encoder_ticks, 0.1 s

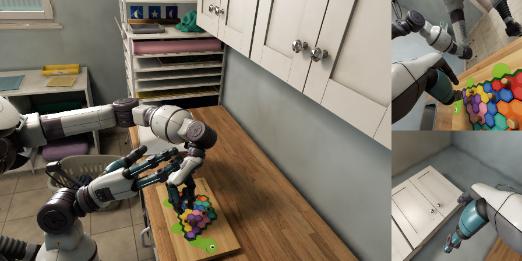R joints 75 26 4 141 13 -65 95, 666 -255 410, 78 60 19, 49 -77 42, 119, tips 21 -14 152, 30 130 154, 6 130 155. L joints 127 19 -80 74 134 -78 -103, 761 -151 97, 16 -46 -88, 86 50 -10, 8, tips 21 -38 153, 23 -78 154, 9 -54 86. Torso joints 291. Camera 653 -772 803, 17 83 -53, 98 -17 5
2899,2341,2096,3649,2194,1310,3132,119,21,-14,152,30,130,154,6,130,155,3498,2259,1138,2892,3574,1158,874,8,21,-38,153,23,-78,154,9,-54,86,291

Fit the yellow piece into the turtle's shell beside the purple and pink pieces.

2897,2340,2096,3650,2193,1311,3132,119,21,-14,152,30,130,154,6,130,155,3529,2300,1140,2966,3568,1219,971,19,22,-29,153,22,-86,154,8,-54,92,292
